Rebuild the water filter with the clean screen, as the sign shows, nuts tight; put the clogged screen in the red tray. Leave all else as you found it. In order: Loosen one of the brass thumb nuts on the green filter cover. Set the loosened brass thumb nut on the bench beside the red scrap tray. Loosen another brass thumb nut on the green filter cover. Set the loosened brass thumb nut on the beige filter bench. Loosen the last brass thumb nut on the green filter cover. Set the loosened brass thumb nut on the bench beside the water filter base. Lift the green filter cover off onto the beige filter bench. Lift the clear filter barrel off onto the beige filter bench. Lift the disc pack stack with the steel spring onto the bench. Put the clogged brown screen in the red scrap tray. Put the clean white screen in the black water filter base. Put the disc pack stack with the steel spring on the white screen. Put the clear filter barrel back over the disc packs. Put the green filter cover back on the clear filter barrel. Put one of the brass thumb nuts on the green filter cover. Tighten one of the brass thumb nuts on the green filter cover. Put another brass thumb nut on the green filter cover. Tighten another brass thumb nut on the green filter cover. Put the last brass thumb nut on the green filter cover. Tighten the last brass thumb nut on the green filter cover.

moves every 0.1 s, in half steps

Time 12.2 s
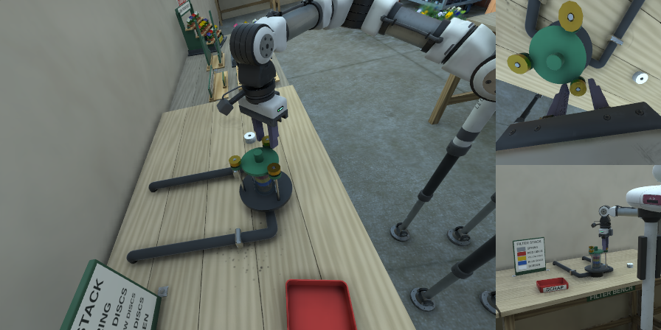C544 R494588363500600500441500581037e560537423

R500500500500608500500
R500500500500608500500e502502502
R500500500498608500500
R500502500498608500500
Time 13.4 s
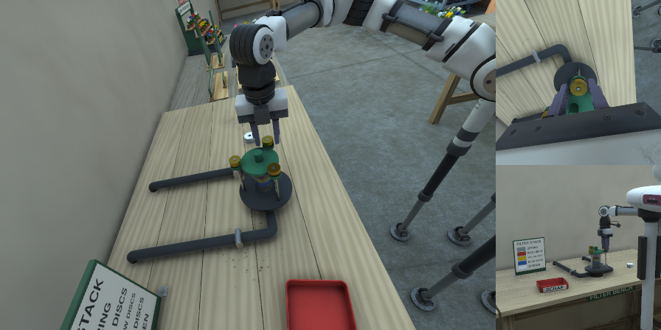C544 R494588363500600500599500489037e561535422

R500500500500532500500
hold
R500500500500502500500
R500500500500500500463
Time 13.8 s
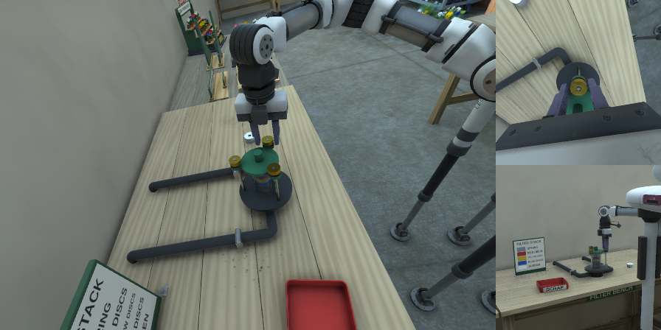C544 R494589363500600500598500480037e560536423

hold
hold
hold
R500500500500496502500
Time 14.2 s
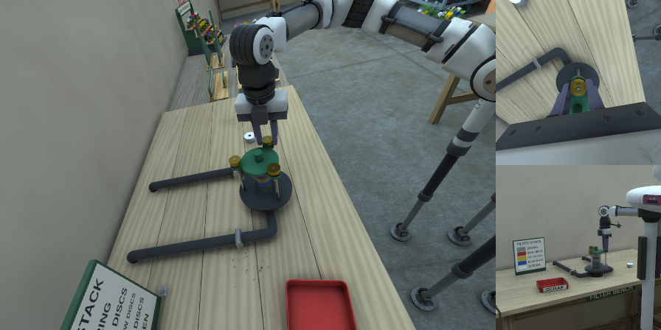C544 R494589363500600500598500481028e560537423

R500500500500478502500
R500500500500454500500
R498500500500426500500
R498500500500404500500e494522503
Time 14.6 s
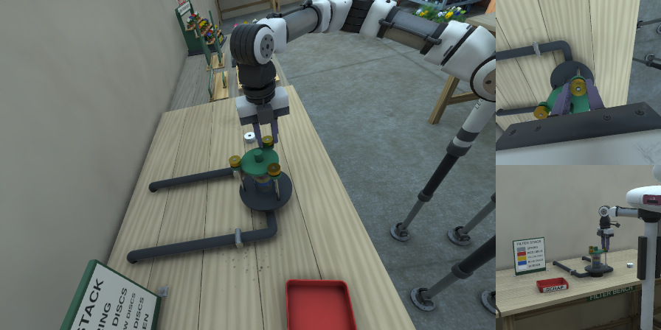C544 R494589363500600500597500522028e560540423

R498498500500394500500
R498498500500392500500e494524503
R498498500500392500500
R498498500500392500500e496516502
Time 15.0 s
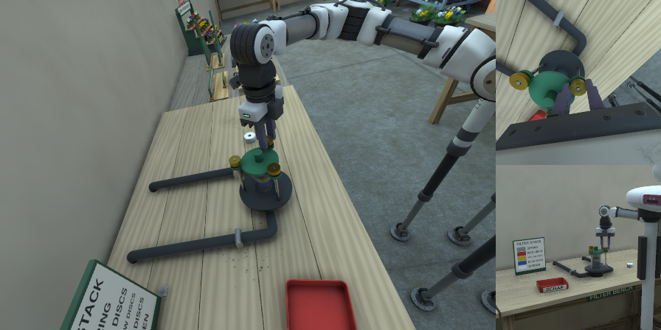C544 R494589363500600500552500586028e558545424

R498498500500392502500
R498498500500392502500e494516499
R498498500502392502500
R498498500502392502500e502496500
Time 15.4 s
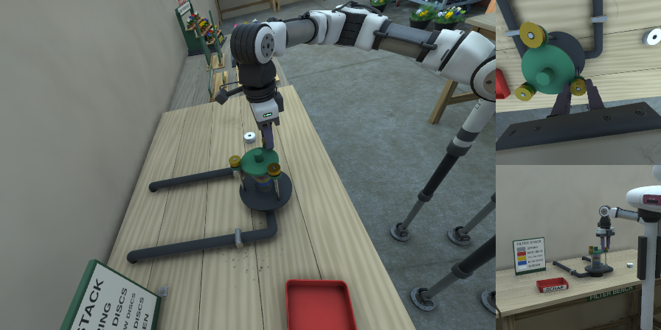C544 R494589363500600500474500597028e557549424

R498498500500392500500e504482498
R498498500500392500500
R498498500502392502500e496510500
R498498500502392502500e498504500
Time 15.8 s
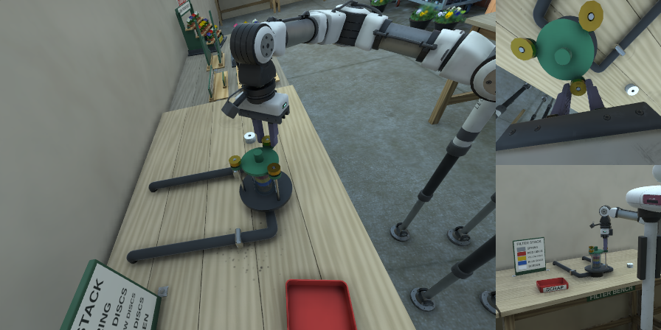C544 R494589363500600500412500548028e557548424

R498498500500392502500e502486498
R498498500500392502500e502488498
R498498500502392502500
R498498500502390502500e496512500
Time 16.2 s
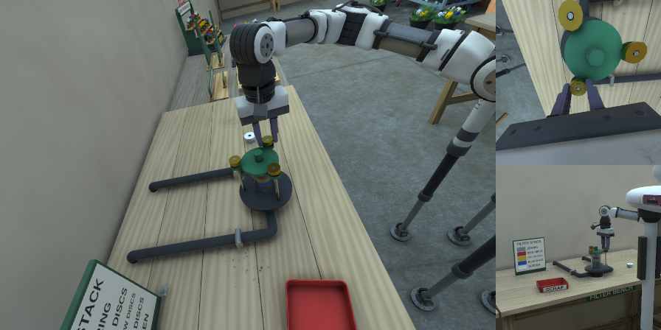C544 R494588363501600500405501470028e557548424

R498498498500390502500e504488500
R498498500500392502500e504486500
R498498500500392502500e500500500
R498498500500392502500
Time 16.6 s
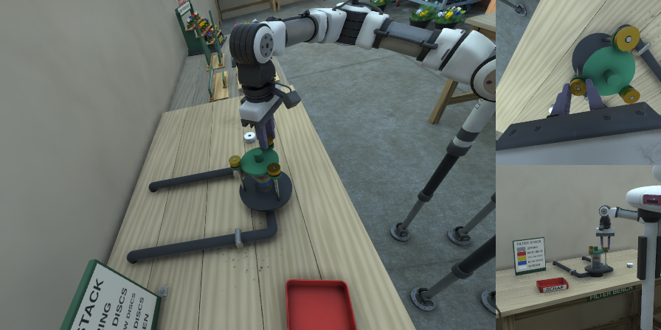C544 R494588363501600500456500410028e557547424

R500498500500392502500e502492500
R500498500500396502500e506482501
R500498500500414502500
R500498500500438500500
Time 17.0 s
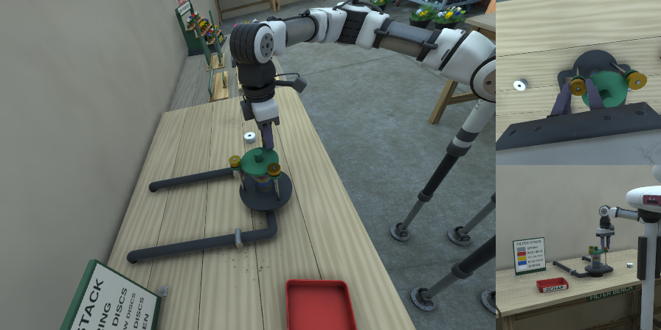C544 R494588363500600500523500403028e557547424

R500498500500466500500
hold
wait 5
R500496500
Re502492500
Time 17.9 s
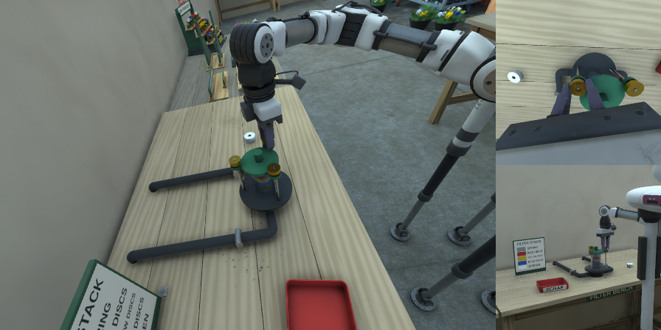C544 R494588363500600500532500405028e557549424

hold
hold
R500496500500500500510
R500496500500500500509
hold
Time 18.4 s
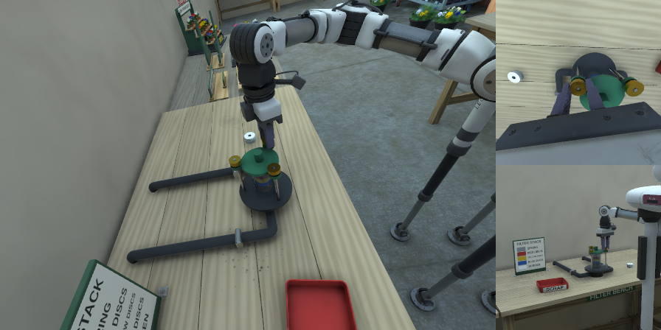C544 R494588363500600500532500405028e557548424

hold
hold
hold
R500502500500512500500
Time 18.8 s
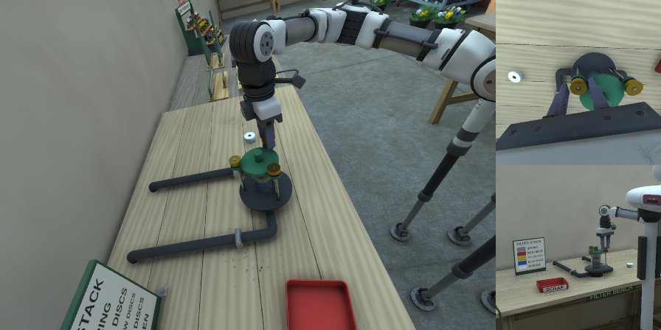C544 R494588363500600500531500405037e557547424

R500502500500534500500
R500500500500560500500e504488500
R500500500500586500500
R502500500500602500500e508480501
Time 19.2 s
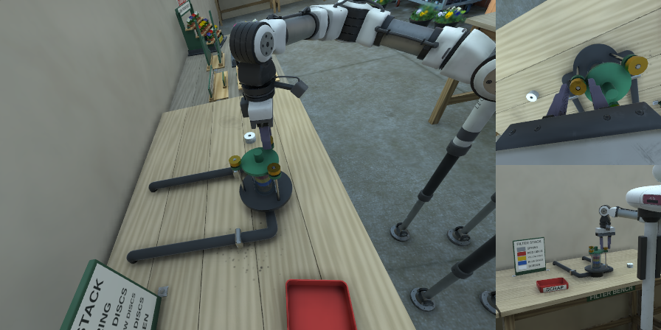C544 R494588363500600500481500402037e558546424

R500502500500608500500
R500500500500608500500e508476499
R500500500498608500500
R500500502500608500500e508474497
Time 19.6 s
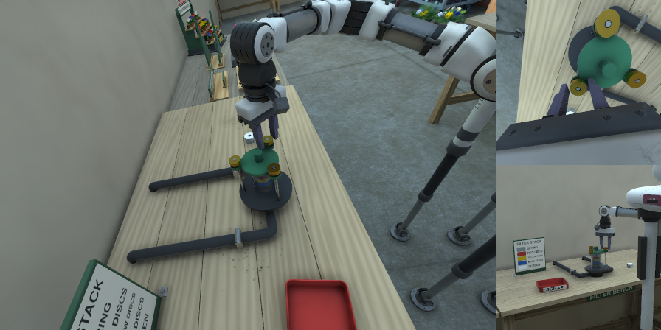C544 R494588363500600500416500446037e559541424

R500500500500608500500
R500498500500608500500e509472495
R500500500498608500500
R500500500498608500500e500500500
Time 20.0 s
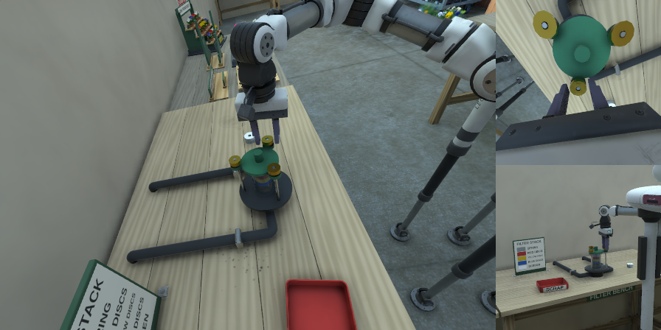C544 R494588363500600500403500524037e561536423

R500500500498608500500
R500500500500608500500
R500500500500608500500e498502500
R500500498500608500500
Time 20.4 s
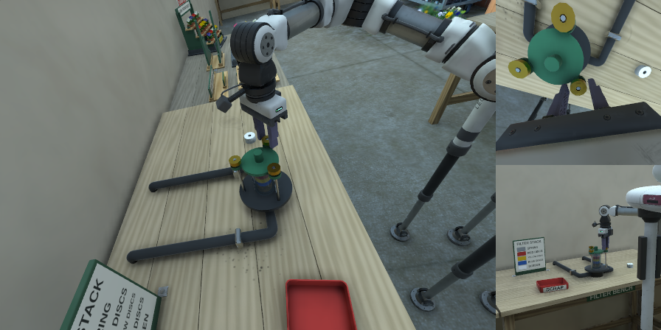C544 R494588363500600500450500586037e561536423

R500500500498608500500e498508502
R500500500498608500500
R500500500500608500500
R500500500500608500500e498502500
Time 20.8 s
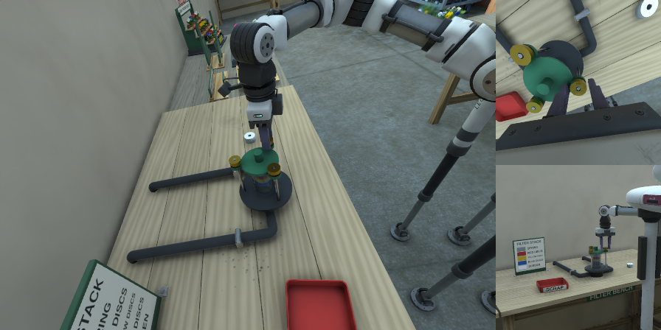C544 R494588363500600500528500596037e561536423

R500500500498608500500
R500500502498608500500
R500500500500608500500e500500500
R500500498500608500500
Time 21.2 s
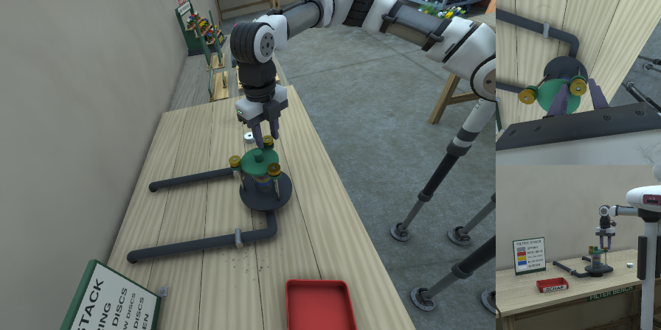C544 R494588363500600500588500547037e561536423

R500500500500608500500
R500500502500596500500
R500500500498574500500e500506502
R500500500498546500500e495520506
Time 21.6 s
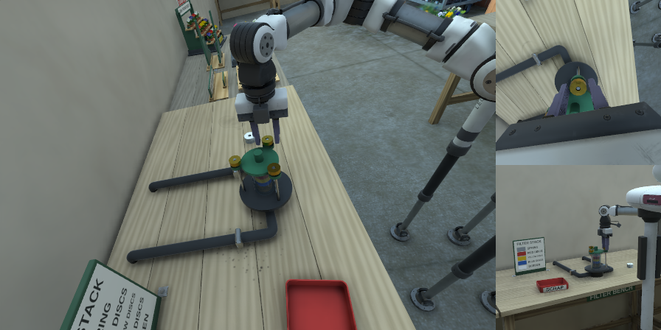C544 R494588363500600500599500485037e561535422

R500500500500520500500
hold
hold
R500500500500500500463
hold
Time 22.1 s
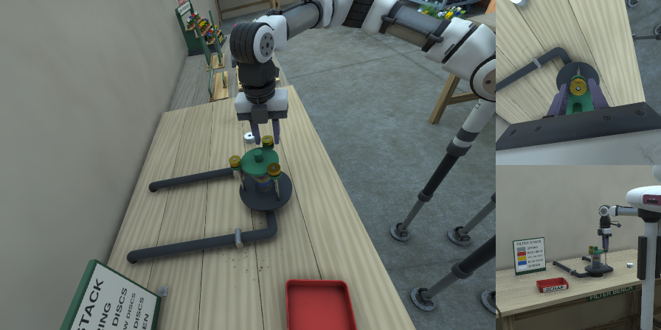C544 R494588363500600500598500480037e561536423

R500500500
hold
hold
hold
